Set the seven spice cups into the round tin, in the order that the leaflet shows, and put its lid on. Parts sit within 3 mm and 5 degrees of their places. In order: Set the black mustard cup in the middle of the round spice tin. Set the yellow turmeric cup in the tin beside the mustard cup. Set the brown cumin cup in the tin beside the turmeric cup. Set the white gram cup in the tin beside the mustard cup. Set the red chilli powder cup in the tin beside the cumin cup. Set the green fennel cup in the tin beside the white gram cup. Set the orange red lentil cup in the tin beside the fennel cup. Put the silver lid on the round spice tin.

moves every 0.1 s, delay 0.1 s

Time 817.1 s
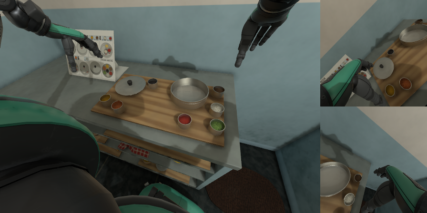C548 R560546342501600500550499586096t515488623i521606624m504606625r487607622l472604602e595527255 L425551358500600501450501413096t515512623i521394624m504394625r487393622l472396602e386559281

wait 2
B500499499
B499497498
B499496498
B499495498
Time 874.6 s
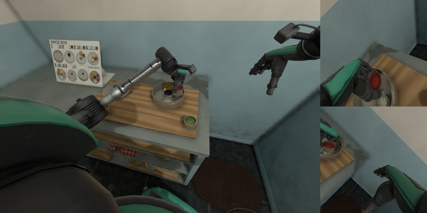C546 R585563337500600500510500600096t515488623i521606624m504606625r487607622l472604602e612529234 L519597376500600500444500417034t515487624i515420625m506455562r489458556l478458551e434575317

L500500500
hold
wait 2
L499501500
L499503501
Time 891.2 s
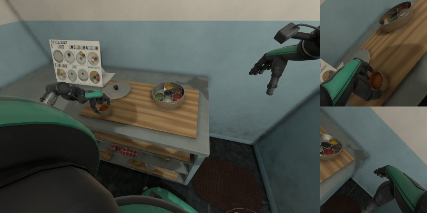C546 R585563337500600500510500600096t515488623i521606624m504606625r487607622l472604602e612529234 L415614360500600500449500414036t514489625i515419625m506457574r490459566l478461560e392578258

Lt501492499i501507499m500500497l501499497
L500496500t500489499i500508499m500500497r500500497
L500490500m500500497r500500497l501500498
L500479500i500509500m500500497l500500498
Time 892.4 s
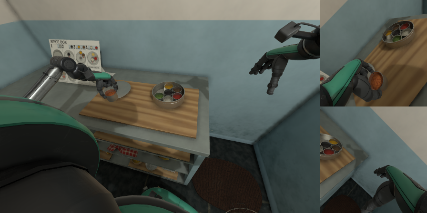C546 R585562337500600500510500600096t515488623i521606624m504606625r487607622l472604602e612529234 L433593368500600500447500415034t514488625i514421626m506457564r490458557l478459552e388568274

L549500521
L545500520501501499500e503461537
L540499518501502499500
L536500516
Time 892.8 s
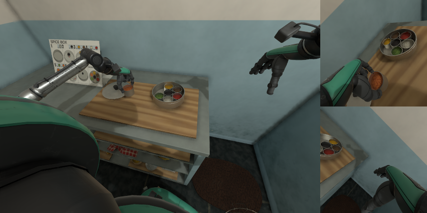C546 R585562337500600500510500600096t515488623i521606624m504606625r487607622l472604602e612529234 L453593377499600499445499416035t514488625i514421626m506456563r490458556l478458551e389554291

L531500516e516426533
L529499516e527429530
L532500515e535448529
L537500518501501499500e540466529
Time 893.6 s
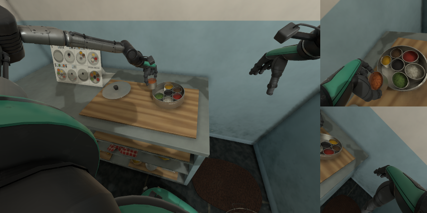C546 R585563337500600500510500600096t515488623i521606624m504606625r487607622l472604602e612529234 L485594391499600499442499418035t514488625i514421626m506456563r490458556l478458551e415512317

L513507506
L506505503
hold
hold
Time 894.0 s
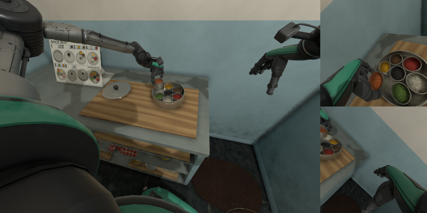C546 R585563337500600500510500600096t515488623i521606624m504606625r487607622l472604602e612529234 L493597395500600500441500419035t514488625i514421626m506456563r490458556l478458551e423512322

hold
hold
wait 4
L499499500
L499498500
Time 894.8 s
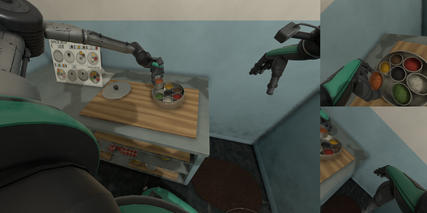C546 R585563337500600500510500600096t515488623i521606624m504606625r487607622l472604602e612529234 L492597395500600500441500419035t514488625i514421626m506456563r490458556l478458551e423512322

hold
hold
hold
L504501499
L507503498
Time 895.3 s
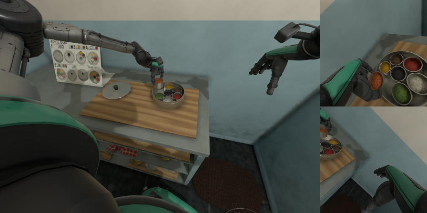C546 R585563337500600500510500600096t515488623i521606624m504606625r487607622l472604602e612529234 L492596395500600500441500419035t514488625i514421626m506456563r490458556l478458551e423512322

L506506498
L502509499
L499511500
L498511501t500491499i502510498m500499500
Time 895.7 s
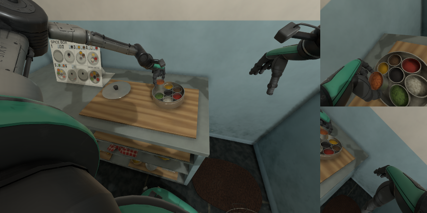C546 R585563337500600500510500600096t515488623i521606624m504606625r487607622l472604602e612529234 L494599394500600500441500419035t514488625i514421626m506456563r490458556l478458551e425513323

L498515500
L499518500
L500519500
L500518500
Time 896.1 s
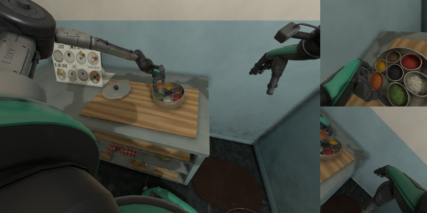C546 R585563337500600500510500600096t515488623i521606624m504606625r487607622l472604602e612529234 L494607394500600500441500419036t514489624i516422625m506455563r490458556l478458551e428516324

L499514499
L499508500
Li500508499
L500500500
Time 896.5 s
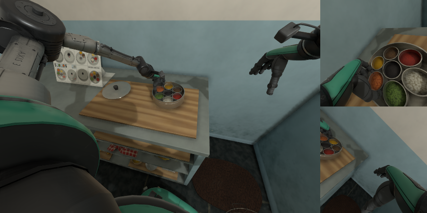C546 R585563337500600500510500600096t515488623i521606624m504606625r487607622l472604602e612529234 L494612394500600500441500419036t514489624i516422625m506455563r490458556l478458551e429517325

hold
hold
hold
L500498500
L501498500
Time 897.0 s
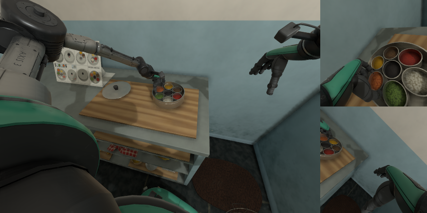C546 R585563337500600500510500600096t515488623i521606624m504606625r487607622l472604602e612529234 L494612394500600500441500419036t514489624i515422625m506455563r490458556l478458551e429517325

hold
L501500500
hold
hold
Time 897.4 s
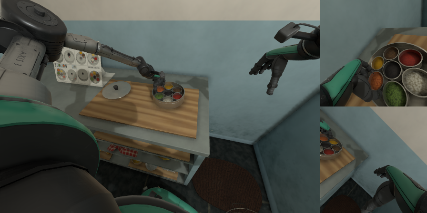C546 R585563337500600500510500600096t515488623i521606624m504606625r487607622l472604602e612529234 L494612395500600500441500419036t514489624i515422625m506455563r490458556l478458551e429517325

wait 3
L500500500t500495500i500504500
Lt500499500i500501500
Lt500501500i500499500
Lt500502500i500499500
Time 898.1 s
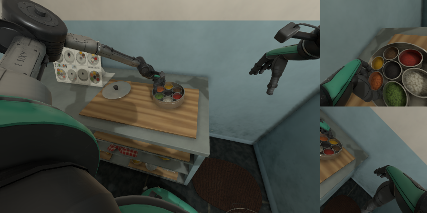C546 R585563337500600500510500600096t515488623i521606624m504606625r487607622l472604602e612529234 L494612395500600500441500419037t514490624i515420625m506455563r490458556l478458551e430517326

Lt500502500i500498500
Lt500503500i500497500
Lt500502500i500498500
Lt501500500i500497500m500501505r500501504l500500502
L500497500l500500503
L500492500m500501505r500501504
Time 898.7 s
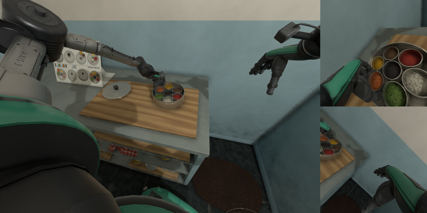C546 R585563337500600500510500600096t515488623i521606624m504606625r487607622l472604602e612529234 L494612395500600500441500419041t514493624i515417625m506455564r490458557l478458551e430517326

L500485500t500499500
L500478500m500501503r500500502l501502503
L492475501500498500500m500500504r500500502
L478476503500495500500m500500504r500500502l500501502
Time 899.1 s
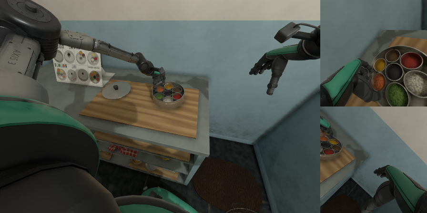C546 R585563337500600500510500600096t515488623i521606624m504606625r487607622l472604602e612529234 L494606395500600500441500419040t515492624i515416625m506456569r490459561l478459555e427515324

L464482506500493500500m500500503r500500502l500500502
L453491508499492500500r500500502
L448497510499492500500m500500501r500500502
L447500510500493501500l500500501
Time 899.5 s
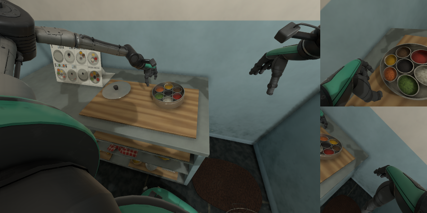C546 R585563337500600500510500600096t515488623i521606624m504606625r487607622l472604602e612529234 L477599398501600500451500413040t515491624i515416625m506457574r490459564l478460558e413516317

L447500510500493501500r500501501
L447500509500492500500r500501501
L447500509500492500500l501501501
L448500510500492501500
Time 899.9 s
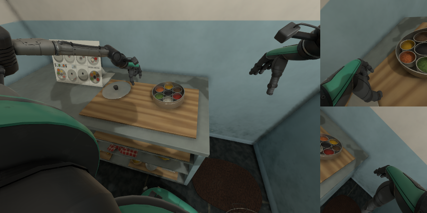C546 R585563337500600500510500600096t515488623i521606624m504606625r487607622l472604602e612529234 L454599402501600500461500408040t515491624i515416625m506456574r490460566l478460559e402522311

L447500510500492501500
L447500510500492500500
L451503509500492500500
L456506508500493501500
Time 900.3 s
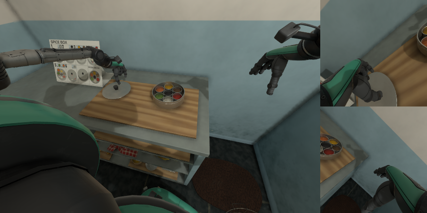C546 R585563337500600500510500600096t515488623i521606624m504606625r487607622l472604602e612529234 L431599407501600500472500404040t515491624i515416625m506456574r490460566l479461559e397528306

L468509506500493501500
L482512504500494501500
L493510502500496501500
hold
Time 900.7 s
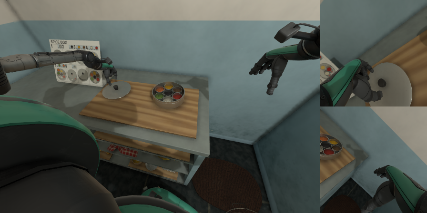C546 R585563337500600500510500600096t515488623i521606624m504606625r487607622l472604602e612529234 L419603409500600500480500402040t515491624i515416625m506456574r490460566l479461559e397529307

hold
hold
hold
hold
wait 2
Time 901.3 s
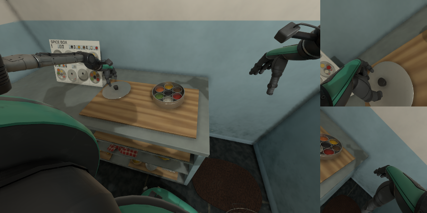C546 R585563337500600500510500600096t515488623i521606624m504606625r487607622l472604602e612529234 L419604409500600500482500402040t515491624i515416625m506456574r490460566l479461559e397528307

L501500500
hold
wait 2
L500505500t500495500i500506500
L501511500
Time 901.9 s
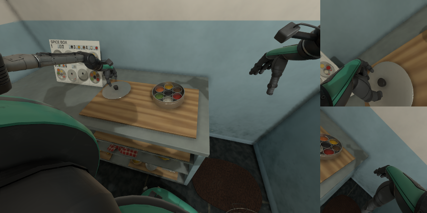C546 R585563337500600500510500600096t515488623i521606624m504606625r487607622l472604602e612529234 L419604409500600500482500402040t515491624i515416625m506456574r490460566l479461559e397528307

L501518500i500506500
L500521500t500497500i500503500
L500518500t500497500
L500512500t501500500
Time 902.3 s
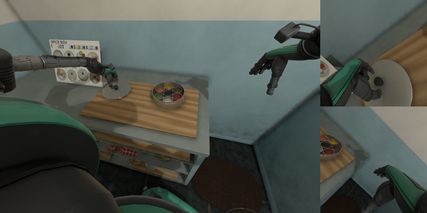C546 R585563337500600500510500600096t515488623i521606624m504606625r487607622l472604602e612529234 L419612409500600500482500402031t515486624i515422625m506456574r490460566l479461559e401529311

L500505500t501496500i501506500m500500499r500500499l500500499
Lt500498500i500501500m500500501r499500500l500500501
L500500499t500496500i500503500m500500501l500501500
Lt499500500i500497500m500500501r500500501l500500501
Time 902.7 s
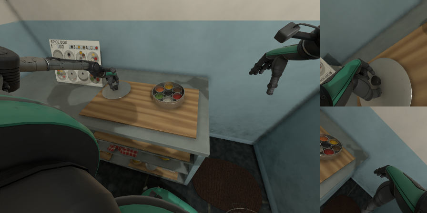C546 R585563337500600500510500600096t515488623i521606624m504606625r487607622l472604602e612529234 L419614409500600500482500402027t515483624i515425625m506457574r490460566l479461559e401529311

Li500498500
Lt500501500
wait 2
Lt500495500i500505500
hold
Lt500495500
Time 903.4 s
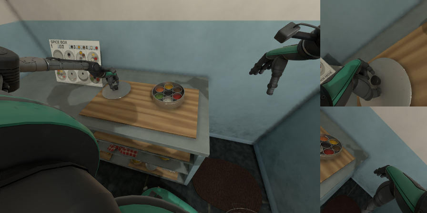C546 R585563337500600500510500600096t515488623i521606624m504606625r487607622l472604602e612529234 L419615409500600500482500402027t515482624i515424625m506457575r490460566l479461560e401529311

Lt500496500i500504500
Lt500496500i500504500
Lt500496500i500504500
Lt500496500i500504500
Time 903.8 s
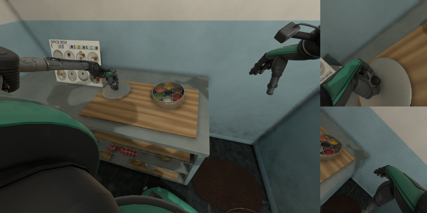C546 R585563337500600500510500600096t515488623i521606624m504606625r487607622l472604602e612529234 L419615409500600500482500402018t515476624i515430625m506457575r490460566l479461560e401529311

Lt500495500i500504500
Lt500495500i500505500
Lt500497499i500503499m500500499r500500499l500500499
Lt501493498i501507498m500500497r500500497l500500498
Lt501489497i502511497l501500497
L500496500i501511497m500500497r500500497
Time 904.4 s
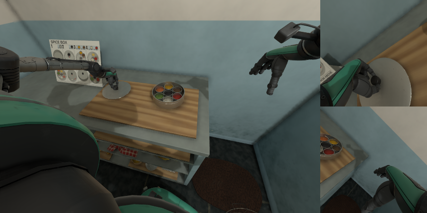C546 R585563337500600500510500600096t515488623i521606624m504606625r487607622l472604602e612529234 L419615409500600500482500402013t515473624i515433625m506456573r490460565l478461559e401529311

L500489500500501500500t501488497i501511497m500500497r500500497l501499497
L502478500500503500500m500500497r500500497
L504467500500504500500m500500497r500500497l500500498
L514462497500505499500m500500497r500500497l500500498
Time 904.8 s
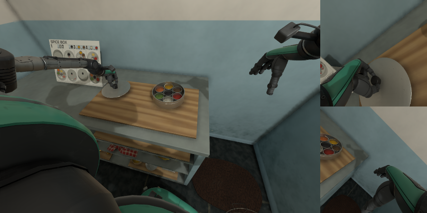C546 R585563337500600500510500600096t515488623i521606624m504606625r487607622l472604602e612529234 L420608409500600500479500402012t515472624i515434625m506456569r490460561l479460555e398528308

L530464494500506499500
L542473492500506500500m500500497r500499497l500499498
L549484490500506500500
L553493489500506500500m500500497l500499498
